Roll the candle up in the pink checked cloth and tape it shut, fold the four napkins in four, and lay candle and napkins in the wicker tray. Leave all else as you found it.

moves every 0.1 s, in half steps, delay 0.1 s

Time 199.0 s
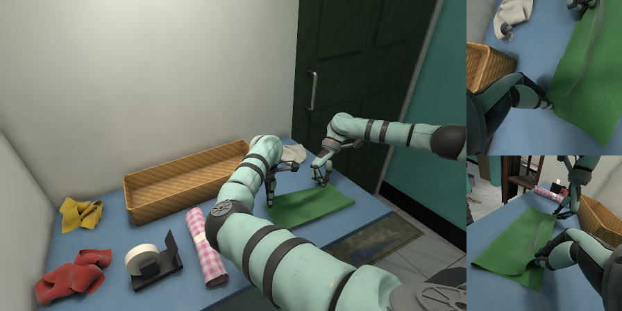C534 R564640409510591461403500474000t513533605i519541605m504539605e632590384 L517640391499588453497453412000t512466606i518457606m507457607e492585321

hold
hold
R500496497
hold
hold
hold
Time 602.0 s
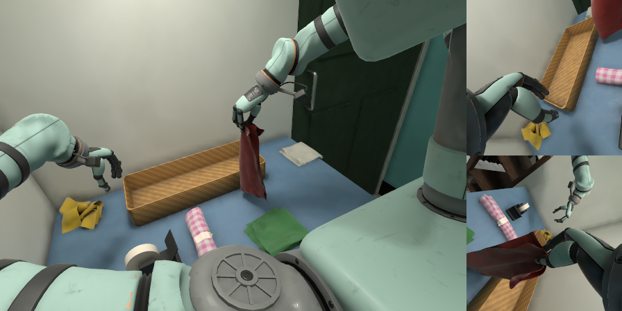C534 R500575396483595526410495458000t514535605i519544606m503538605e584498368 L417590366501600500491500400034t513484604i518437606m504437605e423542270

hold
hold
hold
hold
hold
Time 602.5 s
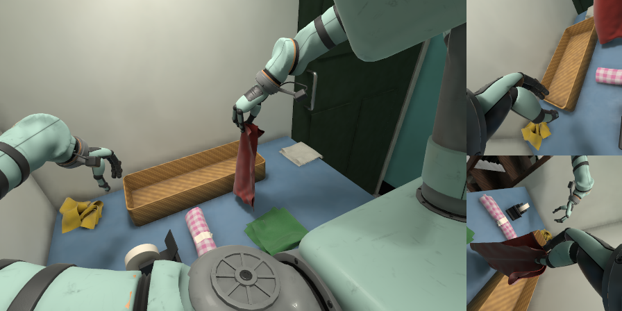C534 R500575396483595526409495458000t514535605i519544606m503538605e585498368 L417589366500600500491500400034t513484604i518437606m504437605e423542270

hold
hold
hold
hold
R501498499
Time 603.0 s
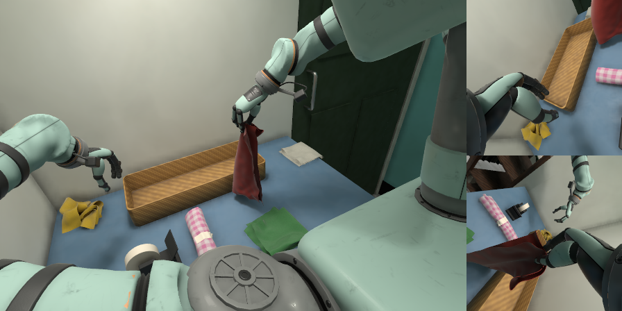C534 R500575396483595526409495458000t514535605i519544606m503538605e585498368 L417589366500600500491500400034t513484604i518437606m504437605e423542270

hold
hold
hold
hold
hold
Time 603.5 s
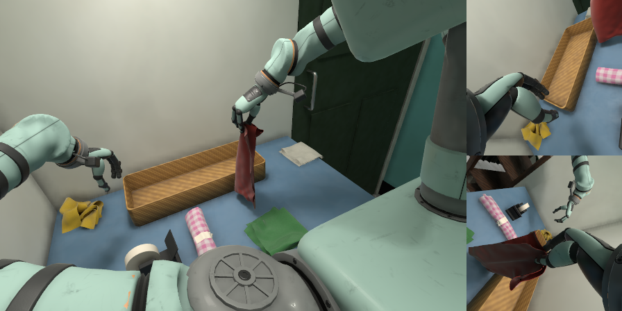C534 R500575396483595526409495458000t514535605i519544606m503538605e585498368 L417589366500600500491500400034t513484604i518437606m504437605e423542270

hold
hold
hold
hold
hold
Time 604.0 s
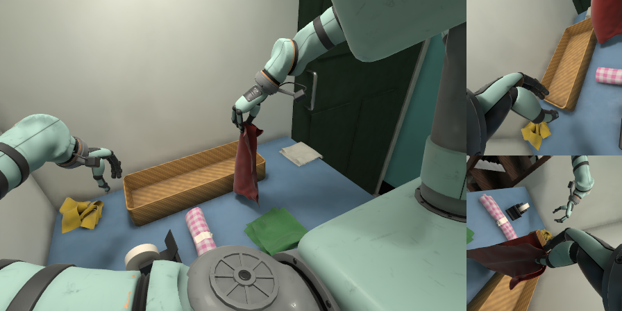C534 R500575396483595526409495458000t514535605i519544606m503538605e585498368 L417589366500600500491500400034t513484604i518437606m504437605e423542270

hold
hold
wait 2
R496496496
R490496493
R482498490e484510507
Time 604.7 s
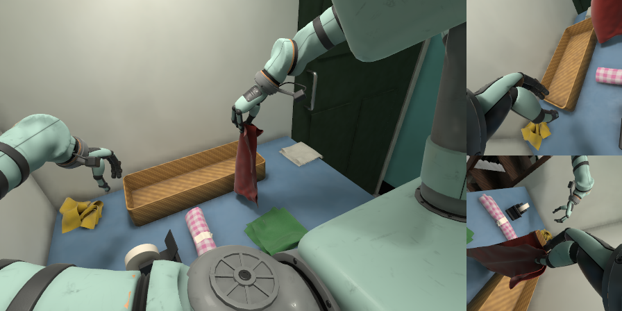C534 R499575396483595526409495458000t514535605i519544606m503538605e584498368 L417589366500600500491500400034t513484604i518437606m504437605e423542270

R475500485e481514510
R472500485e477514508
R469500485e473512501
R471500484500500500500e469510497
R471500484
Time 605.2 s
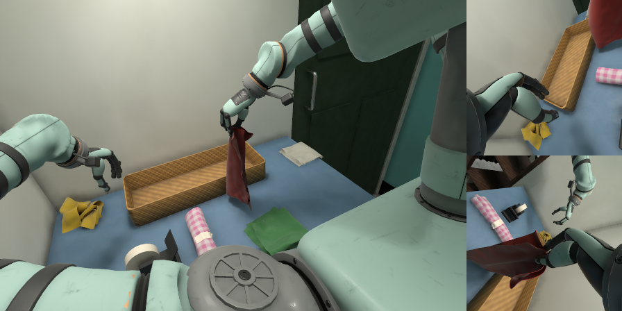C534 R491576392483595526409495458000t514535605i519544606m503538605e579501368 L417589366500600500491500400034t513484604i518437606m504437605e423542270

R471500484
R473504484
R473504484
R471502484501500499500
R471504484
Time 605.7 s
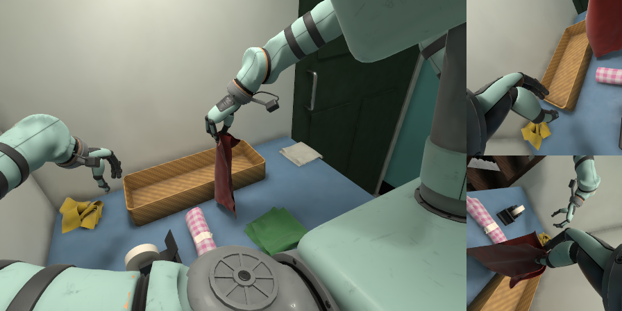C534 R483577388483595526409496458000t514535605i519544606m503538605e571502366 L417589366500600500491500400034t513484604i518437606m504437605e423542270

R472506485501500499500
R475506485501500499500
R476506484503500497500
R480504488
R487502493
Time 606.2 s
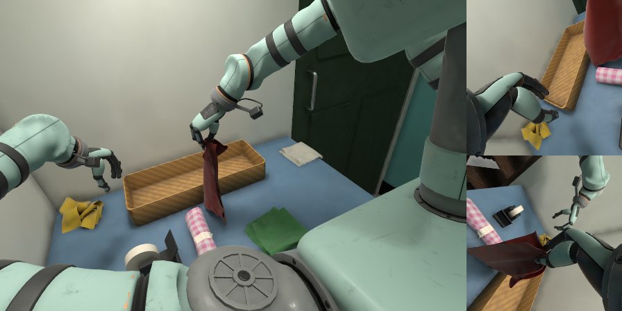C534 R474580384486595527409499458000t514535605i519544606m503538605e562505361 L417589366500600500491500400034t513484604i518437606m504437605e423542270

R496502496
hold
hold
hold
R503496497
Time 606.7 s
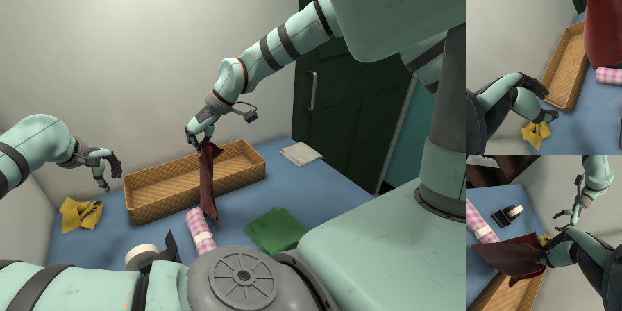C534 R472581384486595528409499458000t514535605i519544606m503538605e560506360 L417589366500600500491500400034t513484604i518437606m504437605e423542270

hold
hold
hold
hold
hold
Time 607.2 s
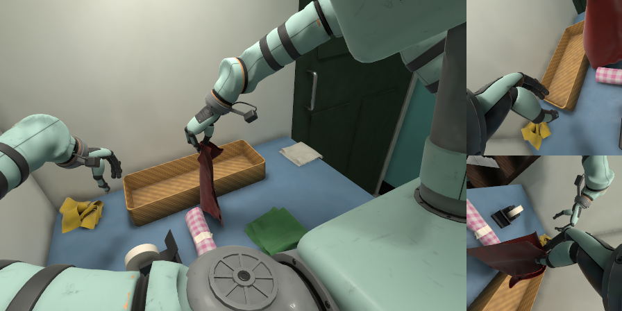C534 R472581383486595528409499458000t514535605i519544606m503538605e560506360 L417589366500600500491500400034t513484604i518437606m504437605e423542270

hold
hold
R507502502
R511508503500500503500
R515512504499500504500
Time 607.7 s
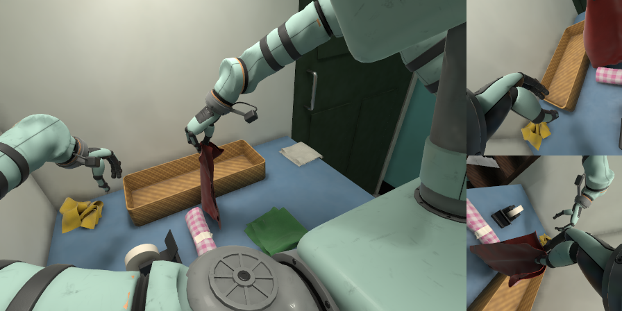C534 R472581384486595528409499458000t514535605i519544606m503538605e560506361 L417589366500600500491500400034t513484604i518437606m504437605e423542270

R521516507497500506500
R525514509497500506500
R528510509497500506500
R530508510497500506500
R530506510497500506500
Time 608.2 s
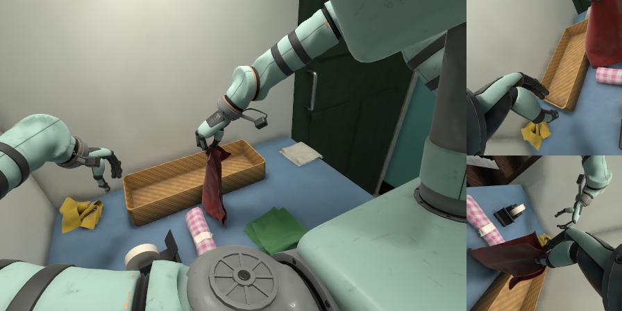C534 R477585386481595526409494458000t514535605i519544606m503538605e566508368 L417589366500600500491500400034t513484604i518437606m504437605e423542270

R531504512497500506500
R534504512
R531504512499500504500
R531504512497500506500
R531506512496500504500
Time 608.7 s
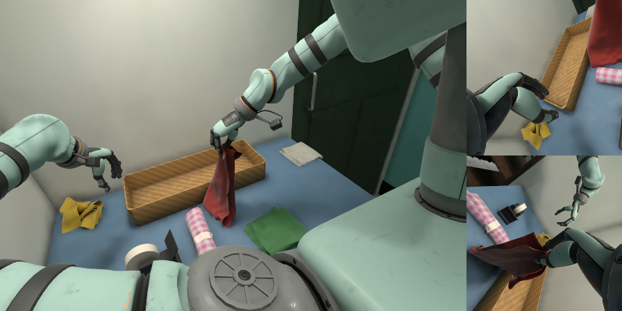C534 R485588390477594524410488458000t514535605i519544606m503538605e576509376 L417589366500600500491500400034t513484604i518437606m504437605e423542270

R531506512497500503500
R531506512499500504500
R530506510499500504500
R530508510499500504500
R530510510499500504500
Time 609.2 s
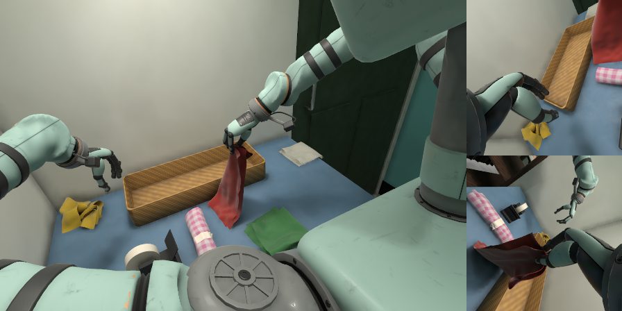C534 R493590393473594522410483459000t514535605i519544606m503538605e585513382 L417589366500600500491500400034t513484604i518437606m504437605e423542270

R528510512497500503500
R527510510497498503500
R527512510499500504500
R527514510499500504500
R527516510499500504500
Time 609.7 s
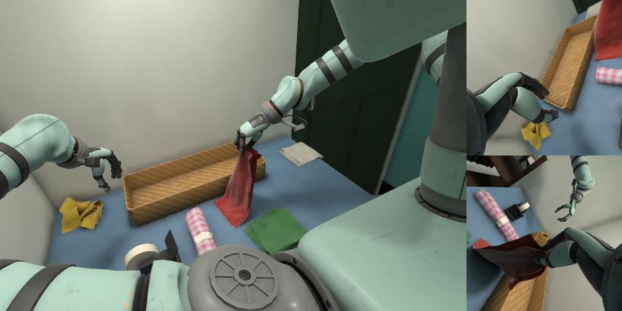C534 R500594396469593520411479459000t514535605i519544606m503538605e594518388 L417589366500600500491500400034t513484604i518437606m504437605e423542270

R527516510499500504500
R525518509
R524518507499500501500
R521518507497500503500
R521518507
